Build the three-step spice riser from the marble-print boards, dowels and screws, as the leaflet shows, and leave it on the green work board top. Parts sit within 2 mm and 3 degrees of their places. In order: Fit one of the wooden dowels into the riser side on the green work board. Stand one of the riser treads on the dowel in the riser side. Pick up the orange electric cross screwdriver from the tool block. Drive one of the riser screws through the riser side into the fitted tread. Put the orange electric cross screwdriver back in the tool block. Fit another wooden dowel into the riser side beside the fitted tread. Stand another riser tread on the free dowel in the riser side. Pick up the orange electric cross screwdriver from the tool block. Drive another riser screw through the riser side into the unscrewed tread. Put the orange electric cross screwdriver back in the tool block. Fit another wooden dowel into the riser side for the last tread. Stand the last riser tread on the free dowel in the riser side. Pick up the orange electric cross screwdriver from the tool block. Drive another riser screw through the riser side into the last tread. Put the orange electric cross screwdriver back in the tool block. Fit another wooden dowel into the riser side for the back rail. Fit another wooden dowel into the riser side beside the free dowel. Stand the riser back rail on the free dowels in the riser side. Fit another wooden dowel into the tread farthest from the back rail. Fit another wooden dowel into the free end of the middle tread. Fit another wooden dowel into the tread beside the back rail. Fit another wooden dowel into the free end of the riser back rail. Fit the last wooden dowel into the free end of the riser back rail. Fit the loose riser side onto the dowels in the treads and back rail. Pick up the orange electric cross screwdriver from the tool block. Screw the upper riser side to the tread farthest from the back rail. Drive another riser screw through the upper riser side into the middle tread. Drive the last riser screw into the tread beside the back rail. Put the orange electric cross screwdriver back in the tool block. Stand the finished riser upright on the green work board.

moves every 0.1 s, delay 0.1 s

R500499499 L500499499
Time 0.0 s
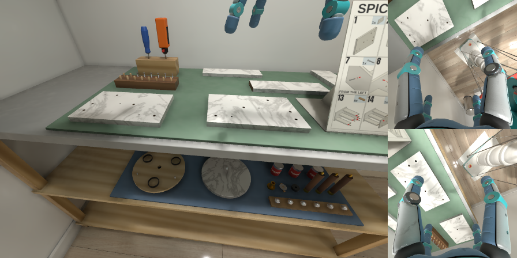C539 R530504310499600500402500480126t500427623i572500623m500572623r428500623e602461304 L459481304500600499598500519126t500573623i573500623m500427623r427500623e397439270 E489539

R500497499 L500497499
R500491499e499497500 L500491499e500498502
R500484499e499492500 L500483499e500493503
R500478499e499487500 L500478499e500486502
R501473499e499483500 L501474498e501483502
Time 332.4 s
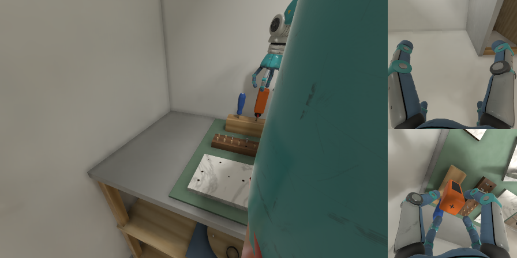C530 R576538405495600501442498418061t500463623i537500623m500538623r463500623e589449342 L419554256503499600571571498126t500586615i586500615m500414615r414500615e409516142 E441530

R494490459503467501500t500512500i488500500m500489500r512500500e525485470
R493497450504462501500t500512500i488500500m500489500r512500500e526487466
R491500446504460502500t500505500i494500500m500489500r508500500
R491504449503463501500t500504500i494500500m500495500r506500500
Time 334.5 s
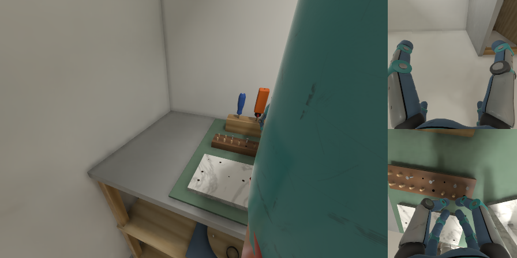C530 R569573363488599503552509415020t500483623i517500624m500517623r484500623e589451342 L419554256503499600571571498126t500586615i586500615m500414615r414500615e409516142 E441530

R499510499
R499514499
R498518499
R498519500
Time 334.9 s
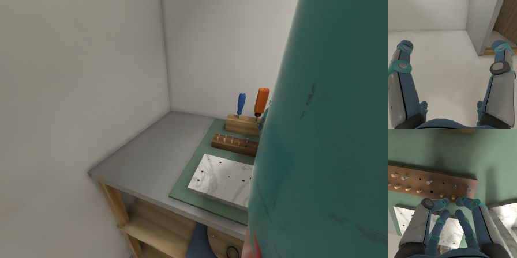C530 R569578363488599503552508415020t500483623i517500624m500517623r484500623e586454346 L419554256503499600571571498126t500586615i586500615m500414615r414500615e409516142 E441530

R499518500
R500514501
R500511500
R501507500
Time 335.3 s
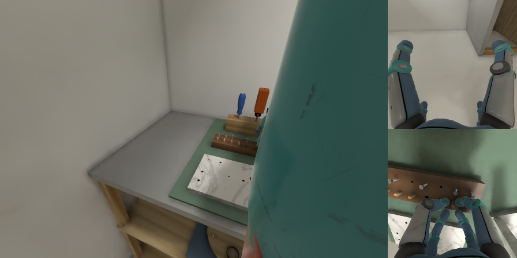C530 R568586363489599503552508415020t500483623i517500624m500517623r484500623e582461350 L419554256503499600571571498126t500586615i586500615m500414615r414500615e409516142 E441530

R501504500
hold
R500502500i501500500
Rm500502501
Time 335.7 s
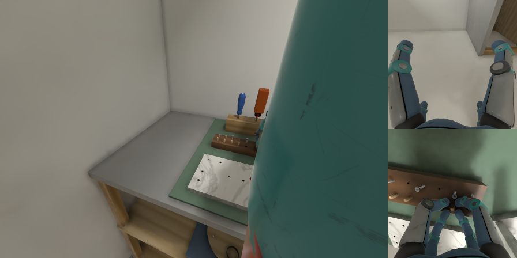C530 R568588363488599503552509415019t500483623i516500623m500516623r484500623e582463351 L419554256503499600571571498126t500586615i586500615m500414615r414500615e409516142 E441530

hold
Ri502500501
hold
R500501500i503500501
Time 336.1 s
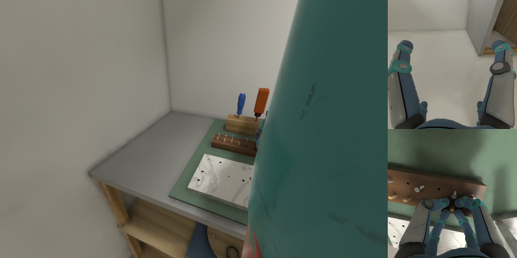C530 R568588363489599503552508415018t500483623i515500622m500515622r484500623e582463351 L419554256503499600571571498126t500586615i586500615m500414615r414500615e409516142 E441530

R500499500t500501500i502500501r501500500
R500498500t500505500i497500501m500497501r505500500
hold
Rt500505500i496500500m500496500r505500500
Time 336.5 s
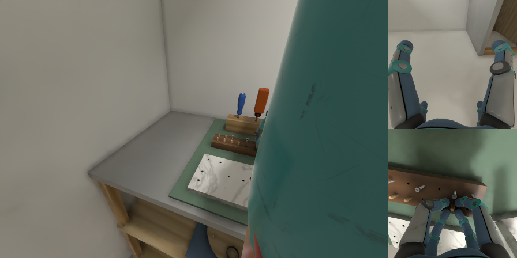C530 R568588363488599503552508415017t500485623i516500623m500515623r485500623e582463350 L419554256503499600571571498126t500586615i586500615m500414615r414500615e409516142 E441530

Rt500505500i495500500m500495500r505500500
Rt500505500i495500500m500495500r505500500
Rt500505500i495500500m500495500r505500500
Rt500501500i495500500m500499500
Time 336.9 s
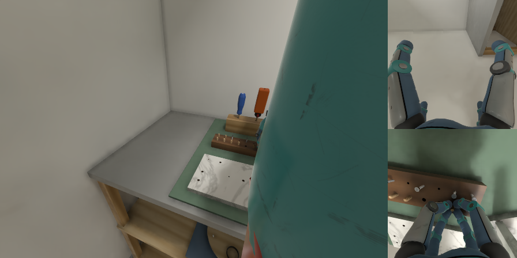C530 R568588363488599503552508415006t500491624i511500623m500510623r490500624e582463350 L419554256503499600571571498126t500586615i586500615m500414615r414500615e409516142 E441530

Rt500502499i498500499m500497499r503500499
Rt500506496i493500495m500492495r508500495
Rt500510495i488500493m500487493r513500492
R500497499t500509495i488500493m500487493r513500492
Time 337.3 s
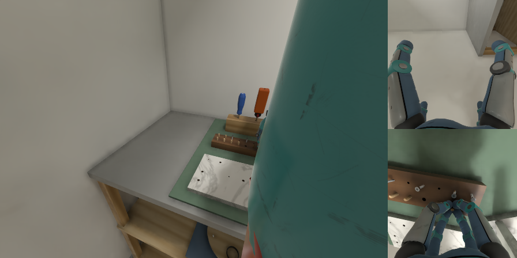C530 R568587363488599503552508415005t500491624i509500624m500509624r491500624e582463350 L419554256503499600571571498126t500586615i586500615m500414615r414500615e409516142 E441530

R500494499
R500488500
R500484499
R500479499
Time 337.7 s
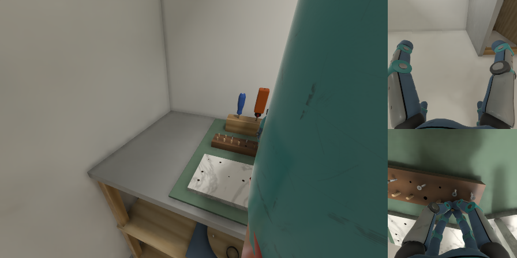C530 R568585363488599503552508415003t500492623i509500623m500509623r492500623e583461349 L419554256503499600571571498126t500586615i586500615m500414615r414500615e409516142 E441530

R501474499
R501479499
R500490499
hold
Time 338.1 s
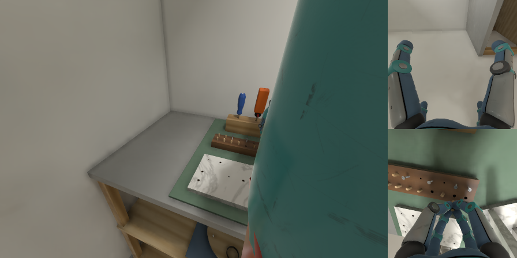C530 R568576363488599503552509415003t500492623i509500623m500509623r492500623e587453345 L419554256503499600571571498126t500586615i586500615m500414615r414500615e409516142 E441530

hold
hold
hold
R496493500t500510494i486500492m500485491r514500492
